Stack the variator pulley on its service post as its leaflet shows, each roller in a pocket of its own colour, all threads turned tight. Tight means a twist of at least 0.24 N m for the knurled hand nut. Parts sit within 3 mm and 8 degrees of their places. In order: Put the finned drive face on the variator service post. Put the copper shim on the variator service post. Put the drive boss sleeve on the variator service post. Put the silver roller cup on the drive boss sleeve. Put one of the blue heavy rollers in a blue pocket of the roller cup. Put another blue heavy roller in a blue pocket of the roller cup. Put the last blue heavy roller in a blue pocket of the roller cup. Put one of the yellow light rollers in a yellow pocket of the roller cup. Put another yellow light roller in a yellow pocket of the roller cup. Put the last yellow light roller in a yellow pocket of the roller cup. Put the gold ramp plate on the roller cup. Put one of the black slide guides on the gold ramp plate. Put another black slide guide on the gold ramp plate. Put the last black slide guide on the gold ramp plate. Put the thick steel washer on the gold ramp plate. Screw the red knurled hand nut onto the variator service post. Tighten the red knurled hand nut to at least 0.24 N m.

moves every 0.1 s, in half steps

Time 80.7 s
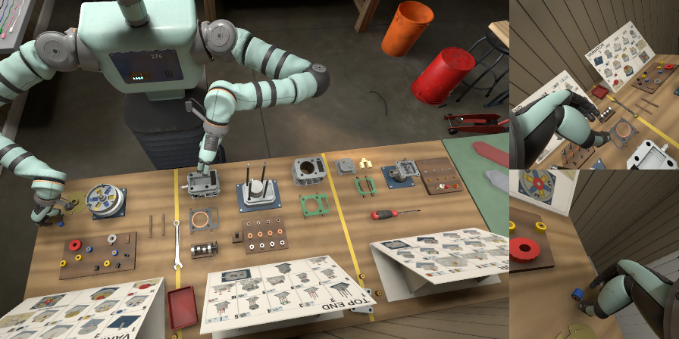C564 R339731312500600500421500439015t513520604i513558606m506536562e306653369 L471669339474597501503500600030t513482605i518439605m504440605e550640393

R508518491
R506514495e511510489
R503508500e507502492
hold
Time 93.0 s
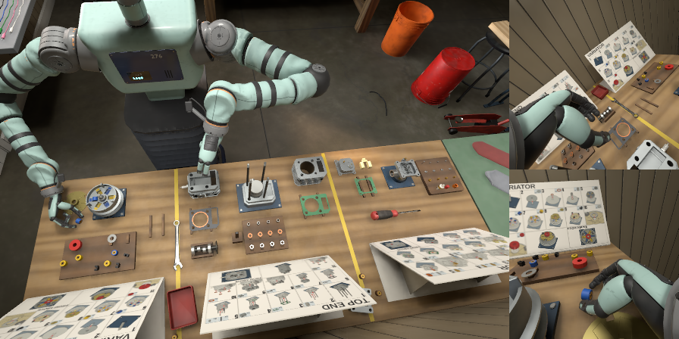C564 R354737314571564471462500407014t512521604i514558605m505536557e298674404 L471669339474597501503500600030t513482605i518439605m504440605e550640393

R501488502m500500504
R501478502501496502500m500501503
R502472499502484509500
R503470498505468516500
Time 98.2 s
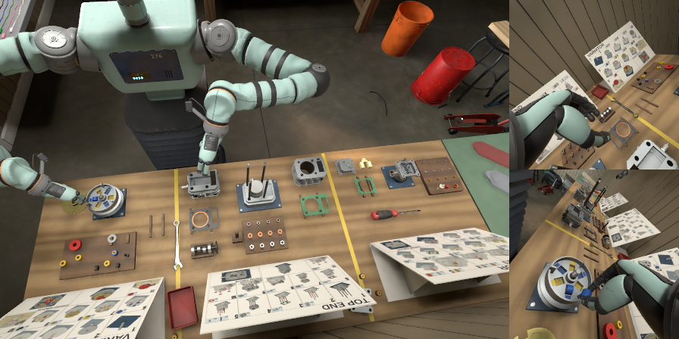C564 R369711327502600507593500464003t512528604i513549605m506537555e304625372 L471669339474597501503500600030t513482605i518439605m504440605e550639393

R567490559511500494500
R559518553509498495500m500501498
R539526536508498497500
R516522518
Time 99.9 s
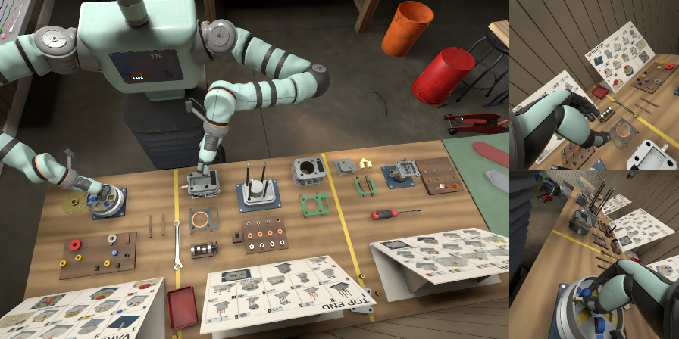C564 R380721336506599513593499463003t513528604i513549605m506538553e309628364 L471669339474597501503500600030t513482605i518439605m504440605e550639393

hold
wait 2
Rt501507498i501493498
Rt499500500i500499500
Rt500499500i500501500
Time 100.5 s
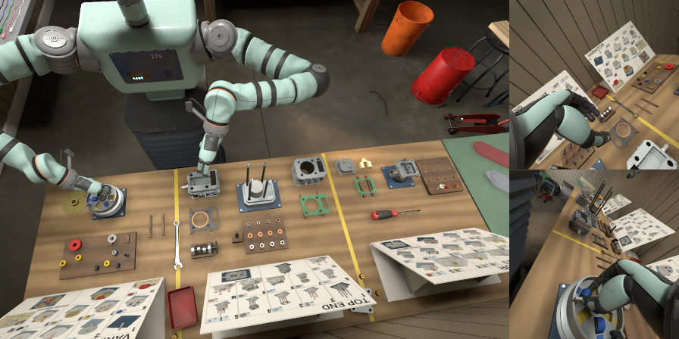C564 R380721336506599513593499463004t512527604i513550605m506538553e309628364 L471669339474597501503500600030t513482605i518439605m504440605e550639393

Rt500498500i500501500
Ri500502500
Rt501498500i500502500
hold
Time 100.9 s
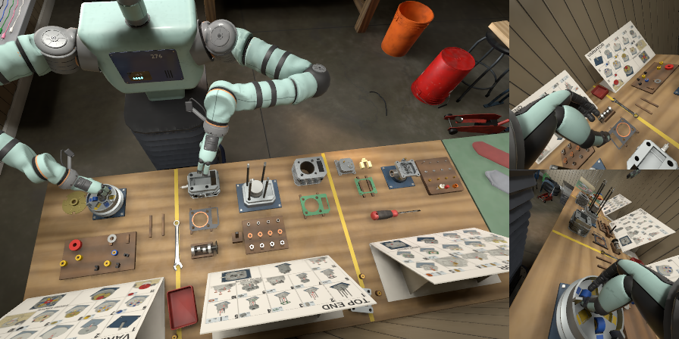C564 R380721336506599513593499463007t512525604i513552606m506538553e309628364 L471669339474597501503500600030t513482605i518439605m504440605e550639393

Rt500499500i500502500m500499502
Rm500499503
Ri500502500m500499506
R500492503m500500504
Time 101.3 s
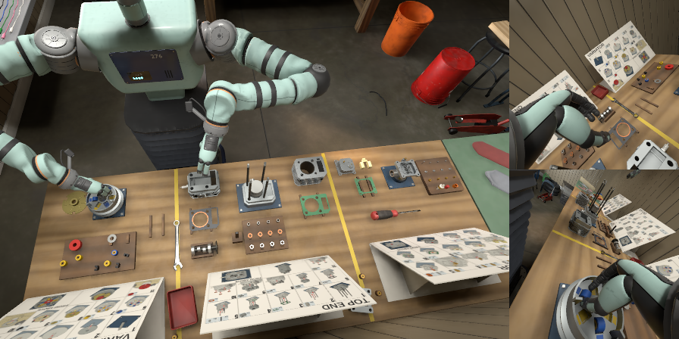C564 R380721336506599513593499463009t513524604i513554606m506537557e309628364 L471670339474597501503500600030t513482605i518439605m504440605e550639393

R500482503
R502470499498498501500m500500502
R507460492494494502500
R512460473485488507500
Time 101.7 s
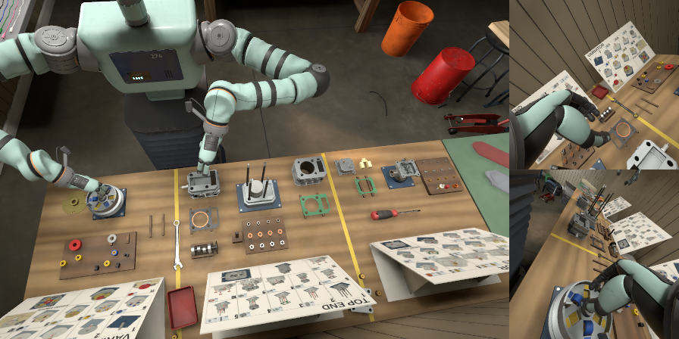C564 R381714334504599509594499466009t513524604i513555606m506537560e308625366 L471669339474597501503500600030t513482605i518439605m504440605e550639393

R519470444472476510500m500500502
R525490422460466511500
R526516413455462510500
R526534411452462504500m500500502
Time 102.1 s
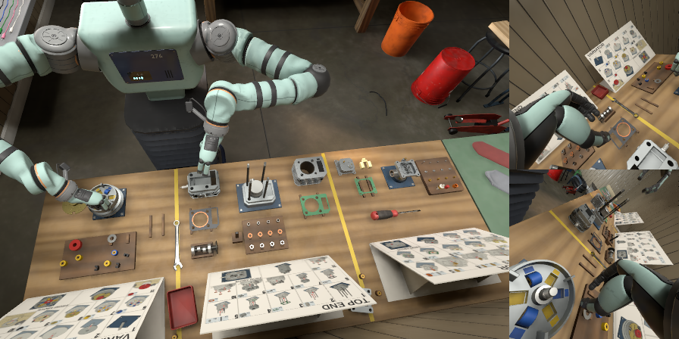C564 R386715316499598480600500492009t513524604i513555606m506537561e314626358 L471670339474597501503500600030t513482605i518439605m504440605e550639393

R525540412450462501500
R522542411449462500500
R522544411451462496500
R516540421457466493500
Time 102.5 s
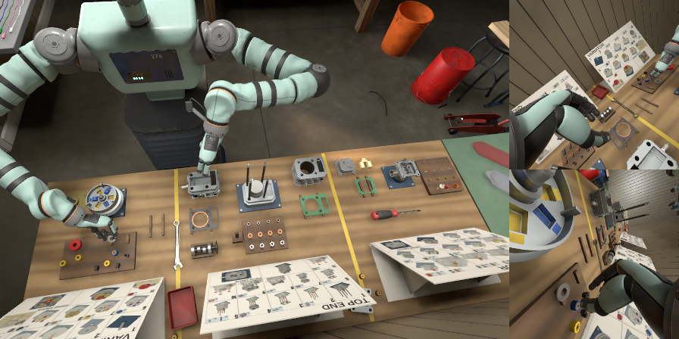C564 R392724295511585449598500521009t513524604i513555606m506537563e319646354 L471669339474597501503500600030t513482605i518439605m504440605e550639393

R511530440465476492500
R506518462477486493500
R502508486
hold
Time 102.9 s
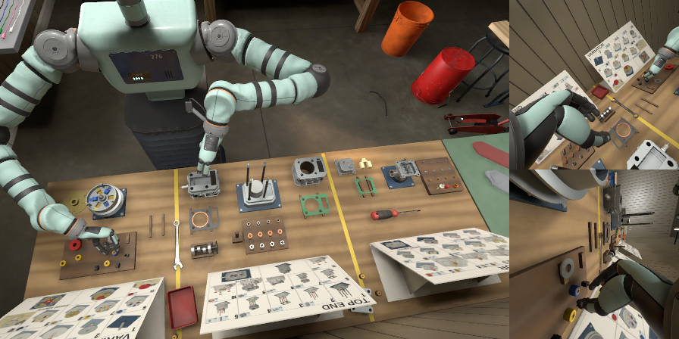C564 R394728287520577439595500531009t513524604i513555606m506537563e322661356 L471669339474597501503500600030t513482605i518439605m504440605e550639393

hold
hold
hold
R500504503t500495500i499504500
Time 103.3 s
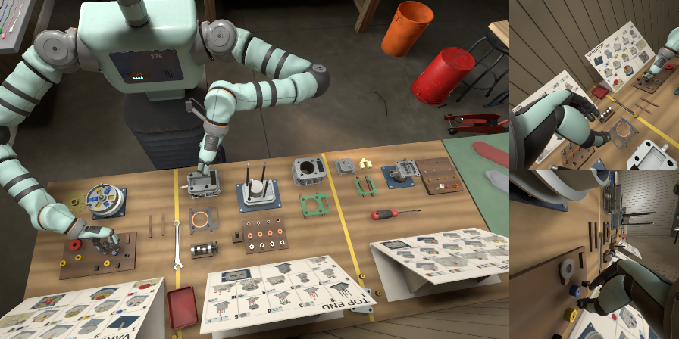C564 R394728287520577439595500530009t513524604i513555606m506537563e321661356 L471669339474597501503500600030t513482605i518439605m504440605e550639393

R500512503498498501500
R500518503t500496500
R500522503i500502500
R501516502
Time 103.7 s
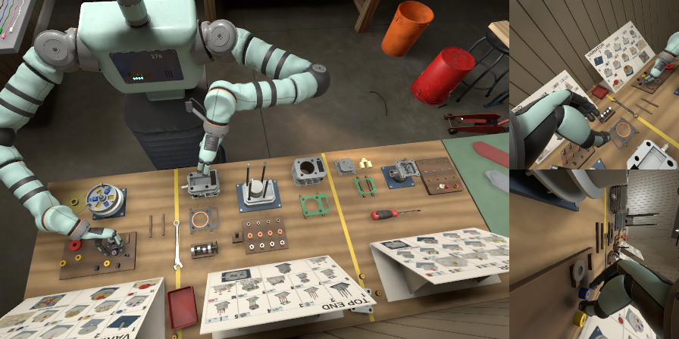C564 R393733288520577439595500531016t512519604i512559606m506537563e323665356 L471670339474597501503500600030t513482605i518439605m504440605e550639393

R500508500
R500502503
hold
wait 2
Rt500505500i500494500
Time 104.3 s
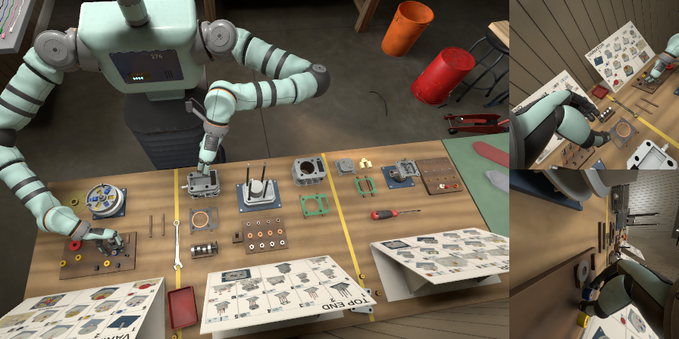C564 R393734288520576439595500531016t512519604i513559606m506537563e323666356 L471669339474597501503500600030t513482605i518439605m504440605e550639393

hold
Rt500505500i500494500
Rt500504500i500494500
Rt500504500
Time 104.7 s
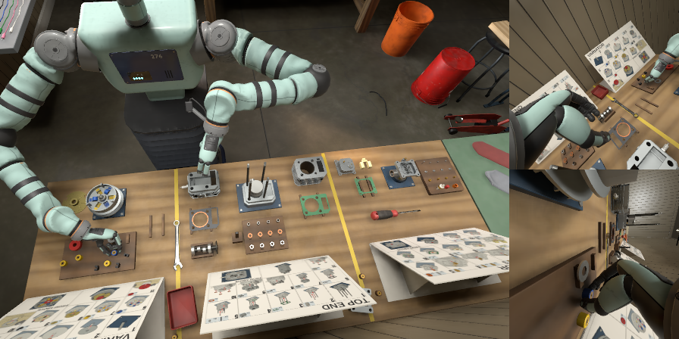C564 R393734287520576439595500531008t512524605i513553606m506537563e323666356 L471670339474597501503500600030t513482605i518439605m504440605e550639393

Rt500501500i500497499
Rt501505499i501494498m500500499
Rt501509497i502490496m500500497
R501492502t501511496i502489496
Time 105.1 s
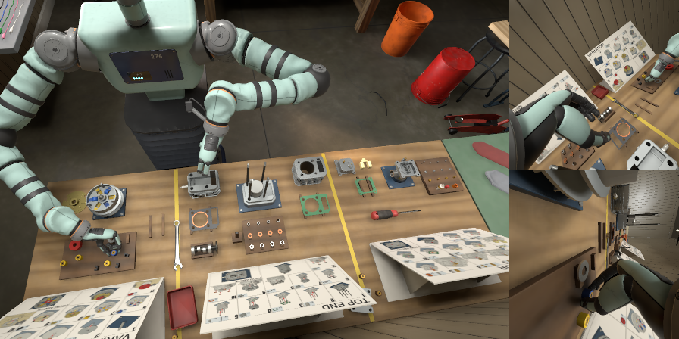C564 R393734287520576439595500531006t513525605i513551605m506537562e323666356 L471670339474597501503500600030t513482605i518439605m504440605e550639393

R500482503t501512496i502489496m500500497
R506474511512504503500m500500497
R515472522531514506500
R519476534547522511500t501511497m500500497
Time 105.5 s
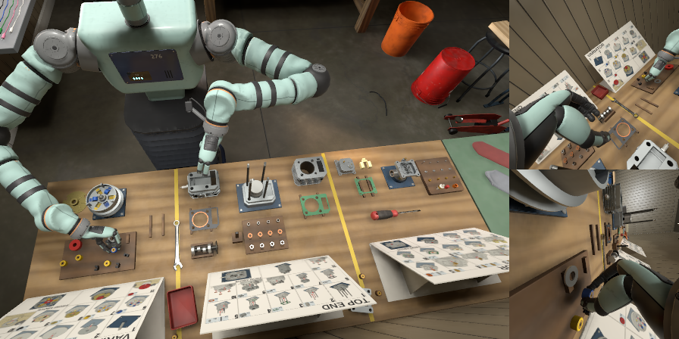C564 R395730290515583446596499526006t513525604i513550605m506537558e323658353 L471669339474597501503500600030t513482605i518439605m504440605e550639393

R522482541561526513500
R523488543570530511500
R522492544575532507500i501489497m500500498
R520496545575532502500
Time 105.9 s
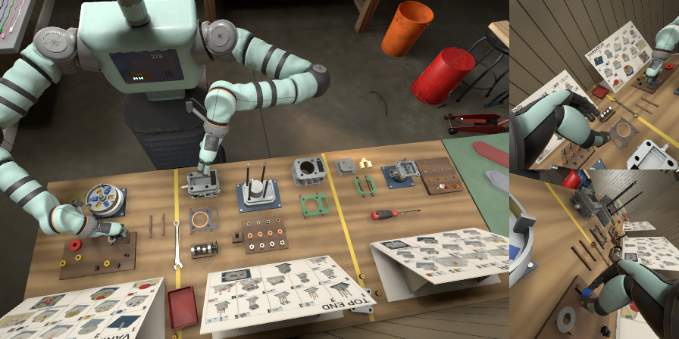C564 R399729300501600492600500504006t512525604i513551605m506537556e331648346 L471670339474597501503500600030t513482605i518439605m504440605e550639393

R522504547574530497500
R519512546571530493500t502512497m500500498
R516516546570530488500
R516518546567530485500
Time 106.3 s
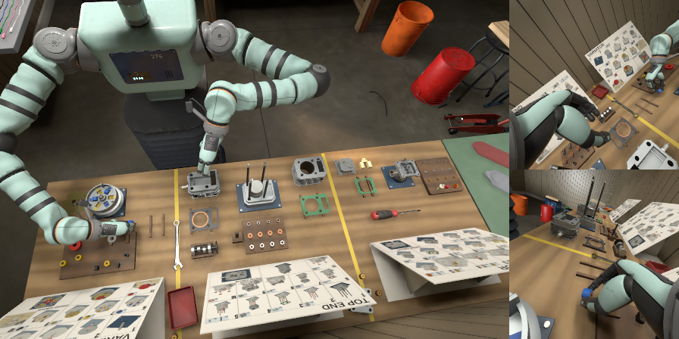C564 R403731312510588546598500479006t513525604i513551606m506537554e338655344 L471670339474597501503500600030t513482605i518439605m504440605e550639393

R515522544562528482500
R510522535546522484500
R505522522525512490500
R500516510509506495500
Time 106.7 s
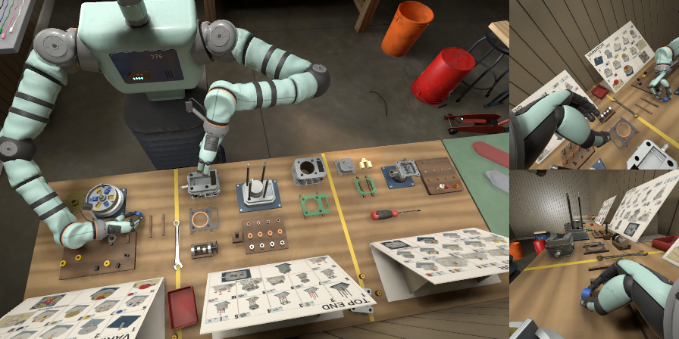C564 R406735320528566570593500464006t513526604i513551606m506537553e341666347 L471669339474597501503500600030t513482605i518439605m504440605e550639394

R501506504502502499500
hold
hold
R500498503500500500500t500508498i501491497m500501500
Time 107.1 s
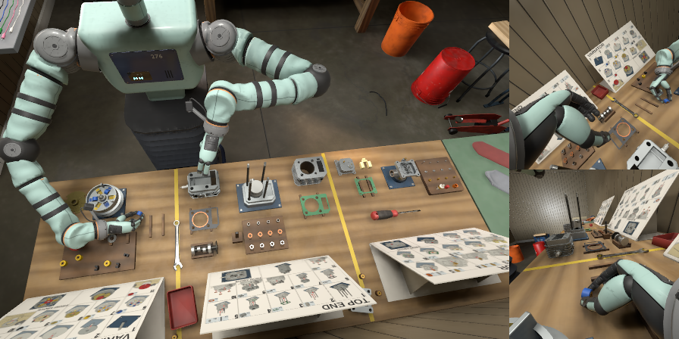C564 R407736320529565571593500463006t513525604i513551606m506537553e342668347 L471669339474597501503500600030t513482605i518439605m504440605e550639393

Rt500503499i500497499m500501500
Rt500499500i500501500m500499500
Rt500499500i500501500m500499500
Rt500498500i500502500
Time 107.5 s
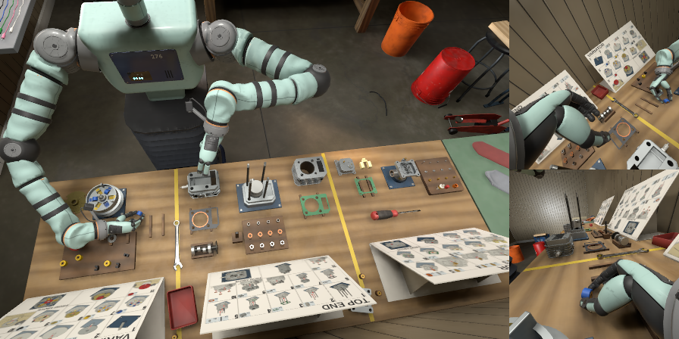C564 R407737320529564571593500463008t513524604i513552606m506537553e342668347 L471670339474597501503500600030t513482605i518439605m504440605e550639393

Rt500498500i500502500
Rt500494500i500507500m500500501
Rt500496500m500500502
R498496501t500498500i500504500m499500507
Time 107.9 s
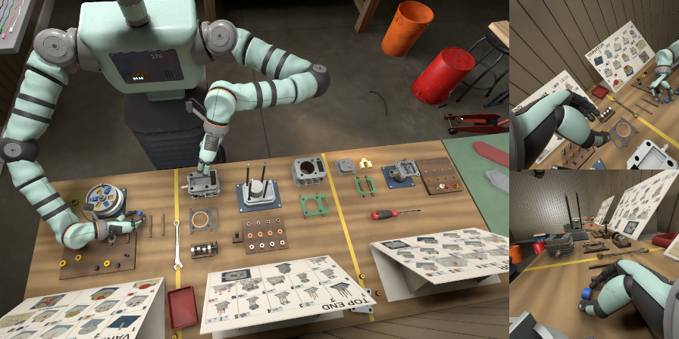C564 R407737320529564571593500463016t513519605i513558606m506537555e342668347 L471670339474597501503500600030t513482605i518439605m504440605e550639393

Rm499500507
R500494503t500501500
R500486503m500500502
R500478503498496501500m500500502
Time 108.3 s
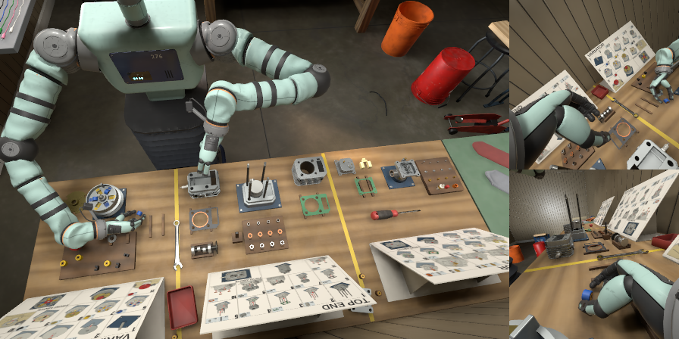C564 R406736320529565571593500463015t513520604i513559606m505536561e341667347 L471670339474597501503500600030t513482605i518439605m504440605e550639393

R504474502490482503500
R506470501481466505500
R508474504474450505500
R511480504468440505500
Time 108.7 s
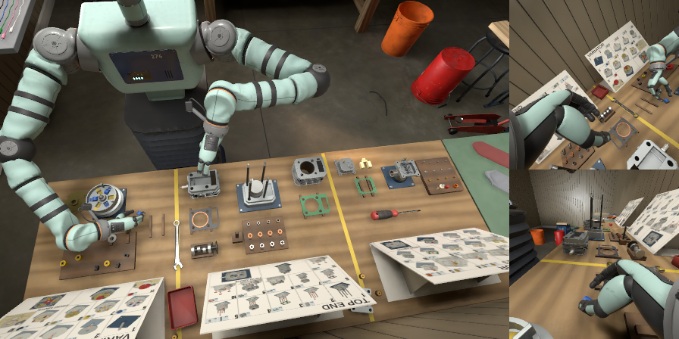C564 R407730320506577564600499492015t513520605i513559606m505536562e345661343 L471670339474597501503500600030t513482605i518439605m504440605e550639393

R508486504463434501500
R507490505462432497500
R505492506464434490500
R503492508466434486500
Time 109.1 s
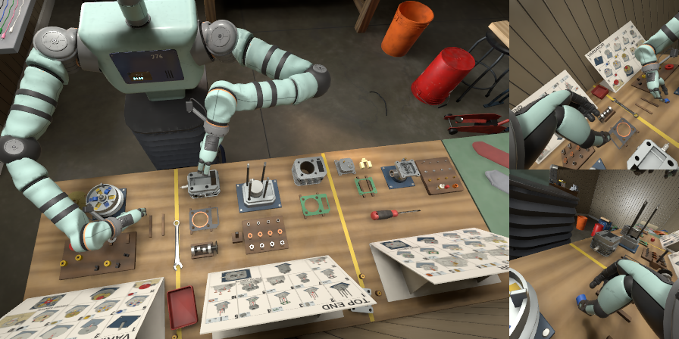C564 R408729320484592537590499543015t513520605i513559606m505536562e353655339 L471670339474597501503500600030t513482605i518439605m504440605e550639393

R503494508468432482500
R499496506470432478500
R498496504473434475500
R498498504477438475500
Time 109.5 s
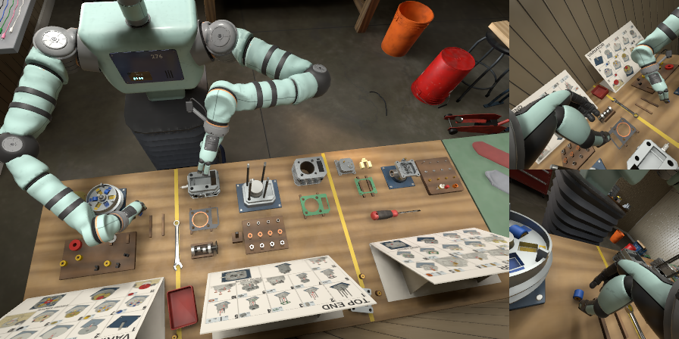C564 R408730320490599508557500582015t513520605i513559606m505536562e355651338 L471670339474597501503500600030t513482605i518439605m504440605e550639393

R498498504484450477500
R497498502491464482500
R497496502495480491500
hold
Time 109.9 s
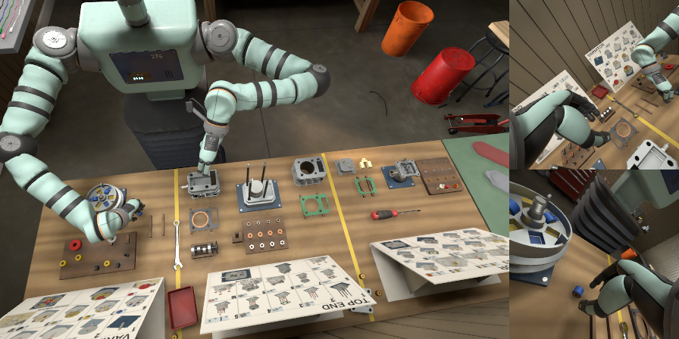C564 R408730320500600500537500593015t513520605i513559606m505536562e355650338 L471670339474597501503500600030t513482605i518439605m504440605e550639394

R500498503
hold
hold
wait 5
R495502507
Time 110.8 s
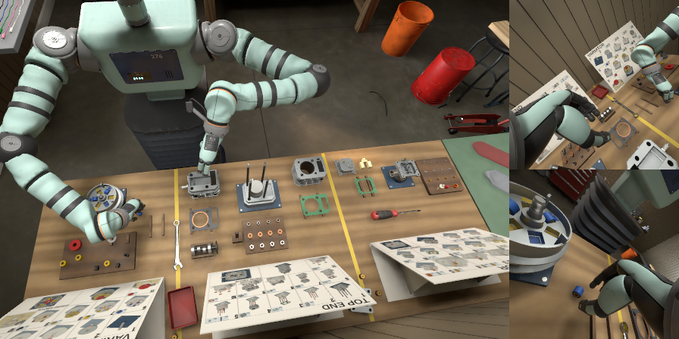C564 R408730320500600500537500593015t513520605i513559606m505536562e355650338 L471670339474597501503500600030t513482605i518439605m504440605e550639393

R493508511
R491514512
R491516512499502498500
R493512508
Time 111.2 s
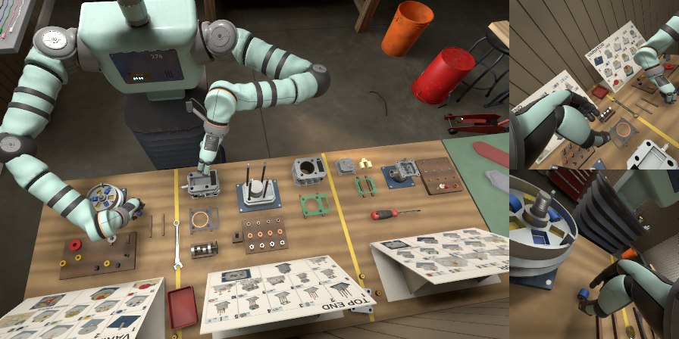C564 R407733322500600500538500593015t513520605i513559606m505536562e353651339 L471670339474597501503500600030t513482605i518439605m504440605e550639394

R497508505500500500500
hold
hold
hold
R498498501t500505500i500493500
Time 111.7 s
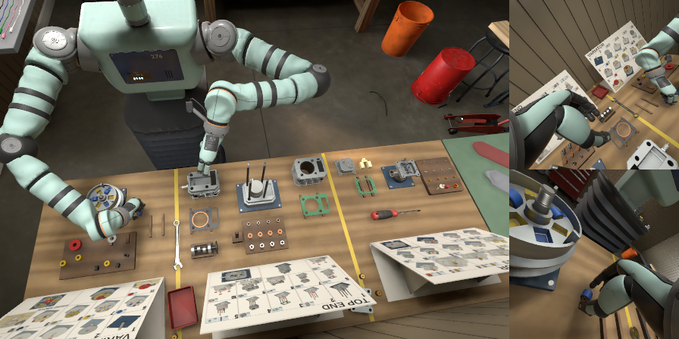C564 R407734322500600500537500593015t513520605i513559606m505536562e353652339 L471670339474597501503500600030t513482605i518439605m504440605e550639393

hold
Ri500492499
Rt500504500i501492499
Rt500504500
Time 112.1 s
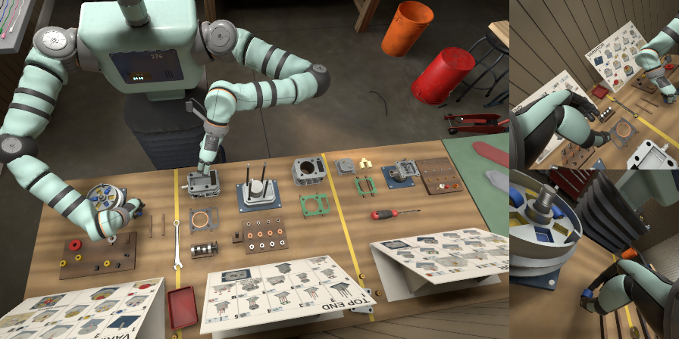C564 R406735322500600500538500593006t513525605i513550605m505536562e354652339 L471670339474597501503500600030t513482605i518439605m504440605e550639393

Rt499504500
Rt500504499i501496499
Rt500509497i501491497m500500498
Rt501513495i502487494m500500497
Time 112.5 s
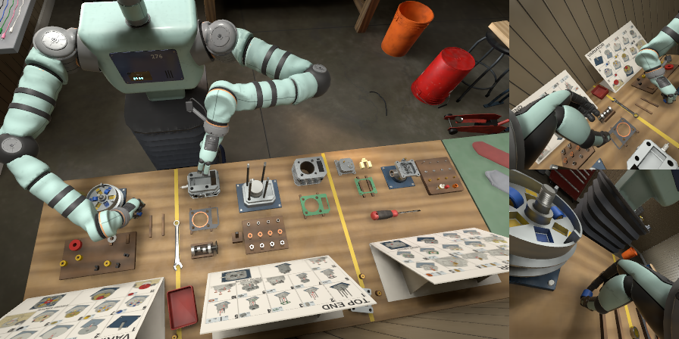C564 R406735322500600500537500593004t513526605i514549606m505536562e354652339 L471670339474597501503500600030t513482605i518439605m504440605e550639393

hold
R498490501t501514496i502486495m500500497
R495478504500502500500t502514496
R482460506500510500500m500500497
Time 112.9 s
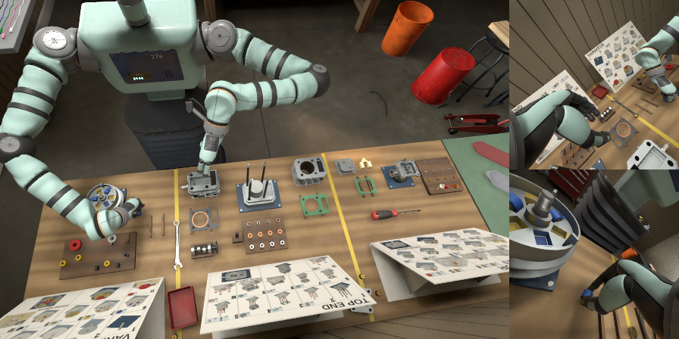C564 R406733322500600500538500592003t513527604i513548605m505537558e352651339 L471670339474597501503500600030t513482605i518439605m504440605e550639393

R462436510500522500500
R446420512500530500500
R433416515500536500500m500500498
R427434517502542499500
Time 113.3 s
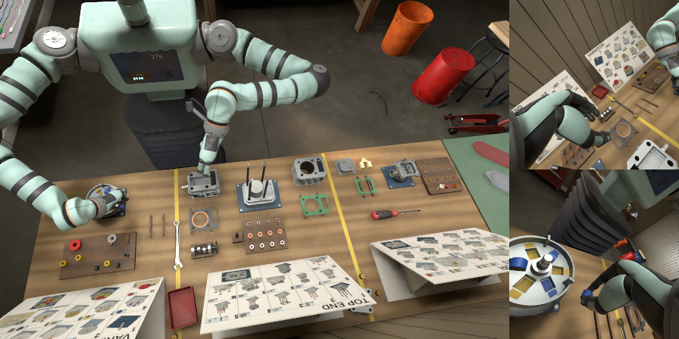C564 R395717324500600499557501582003t513527604i513548605m505537556e334639344 L471670339474596501503500600030t513482605i518439605m504440605e550639394

R422466518502546499500
R434494514503538500500m500500498
R461512508503520500500
R485514504503508500500
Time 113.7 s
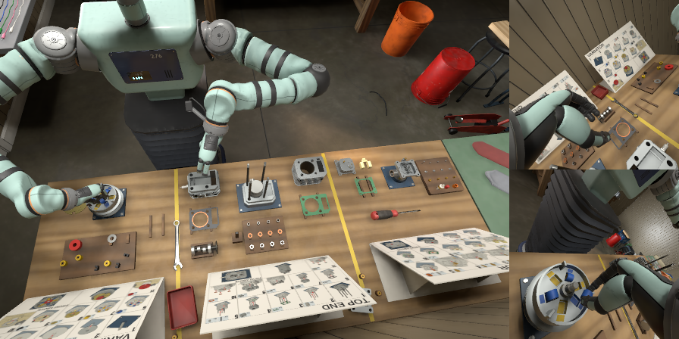C564 R382714327500600500577500564003t513527604i513548605m505537554e319636353 L471669339474597501503500600030t513482605i518439605m504440605e550639394

R498506501m500501499
hold
hold
hold
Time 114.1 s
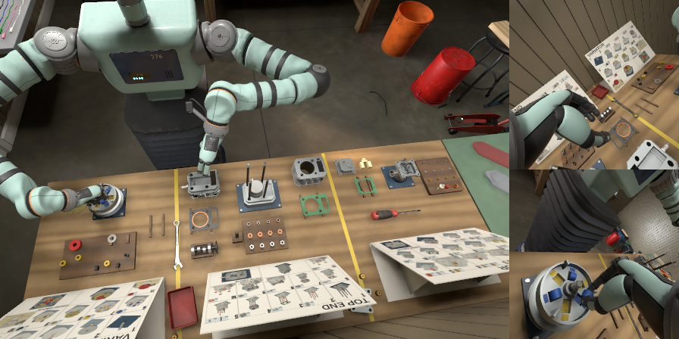C564 R382716326500600500577500563003t513527604i513548605m505538553e319637353 L471670339474597501503500600030t513482605i518439605m504440605e550639393

hold
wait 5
R501496502
hold
hold
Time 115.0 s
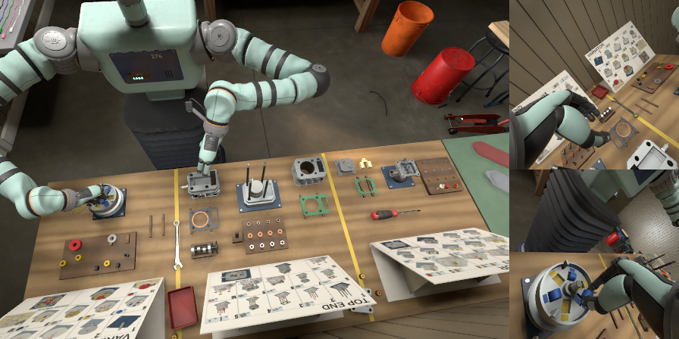C564 R382715326500600500577500563003t513527604i513548605m505538553e319637353 L471669339474597501503500600030t513482605i518439605m504440605e550639393

R501506502
R502512503
R502516503499502498500
R501518502
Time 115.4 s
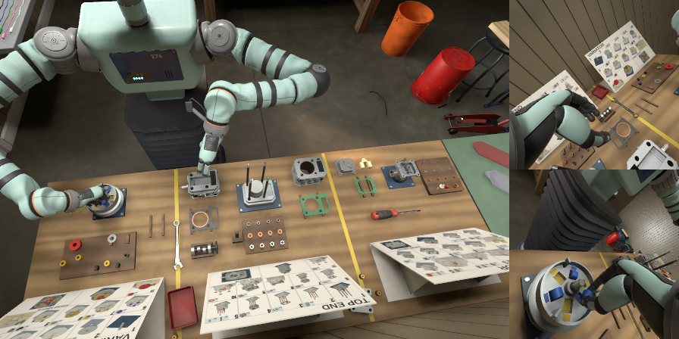C564 R382718327500600500578500563003t513527604i513548605m505538553e320639353 L471670339474597501503500600030t513482605i518439605m504440605e550639393

R500512503
R500506503498500501500
hold
hold
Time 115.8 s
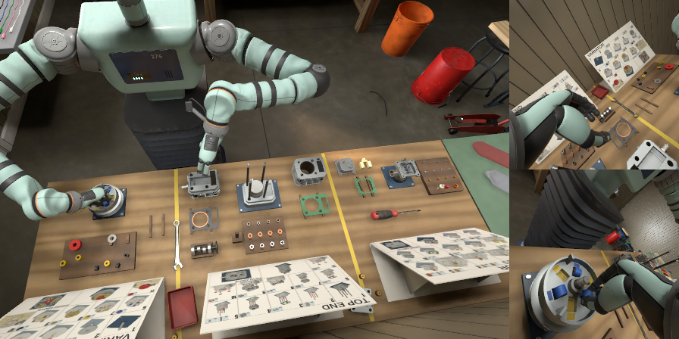C564 R382721326500600500578500563003t513527604i513548605m505538553e320640352 L471669339474597501503500600030t513482605i518439605m504440605e550639393

hold
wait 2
Rt501507498i501493498
Rt500499500i500499500
Ri500501500
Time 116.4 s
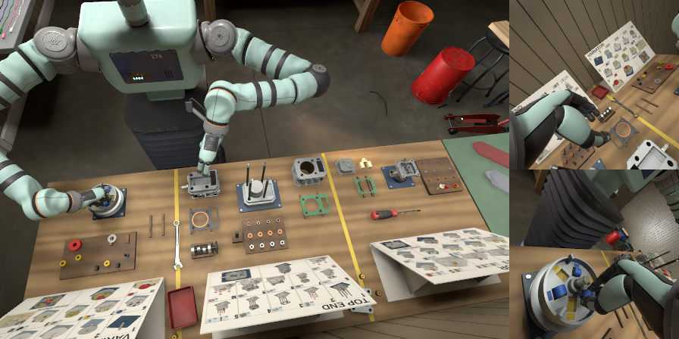C564 R382721326500600499578500563005t513525605i513549606m505538553e320640352 L471669339474597501503500600030t513482605i518439605m504440605e550639393

Rt500498500i500501500
Rt500498500i500502500
Rt500498500i499503500
Rt500498500
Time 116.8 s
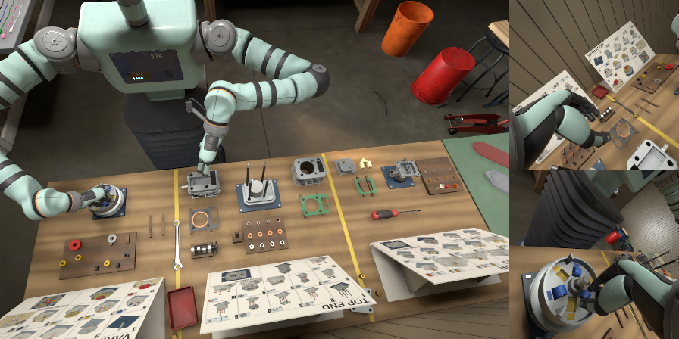C564 R382721326500600499578500563009t513523605i513552606m505538553e320640352 L471669339474597501503500600030t513482605i518439605m504440605e550639393

Rt500499500i500504500m500500503
Rt500501500m500499506
Rm500499503
R500494503m500499505
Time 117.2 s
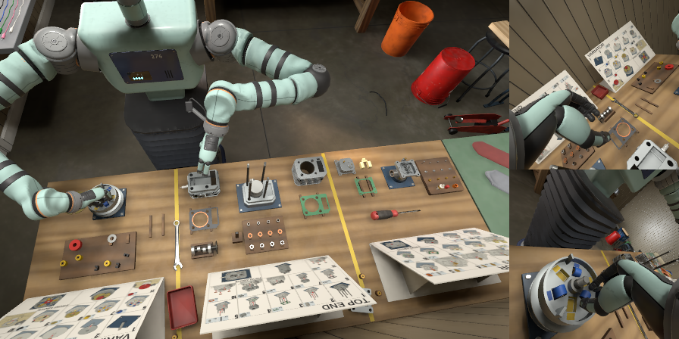C564 R382721327500600499578500563010t513524605i513555606m505537557e320640352 L471670339474597501503500600030t513482605i518439605m504440605e550639393

R500486503m500500504
R499476498m500500504
R496468495499502498500i500500499
R490472477491510492500m500500502
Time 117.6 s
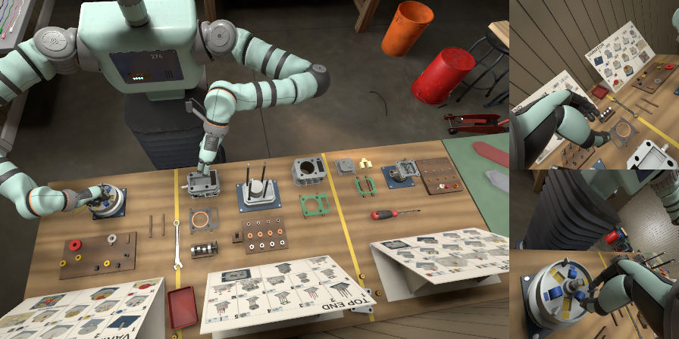C564 R382716325501600498579500561009t513524605i513555605m505537561e319638353 L471670339474597501503500600030t513482605i518439605m504440605e550639393

R480486452480520485500m500500501
R468504434471526482500
R462518423465530482500
R464526419462532481500
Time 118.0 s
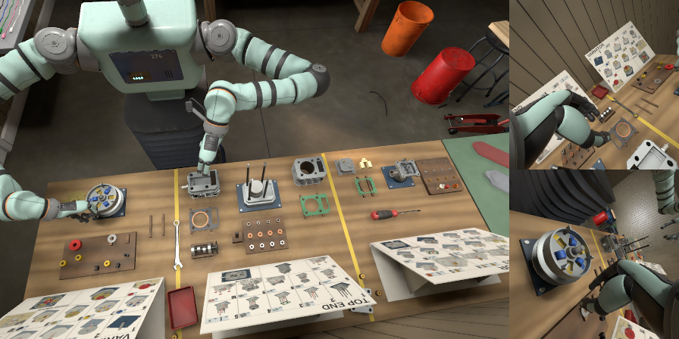C564 R375718309512596475590500544009t513524605i513555605m505537562e313640358 L471669339474597501503500600030t513482605i518439605m504440605e550639393

R466530418461532483500
R467532419459532487500
R467534419457532488500
R471530431463528491500
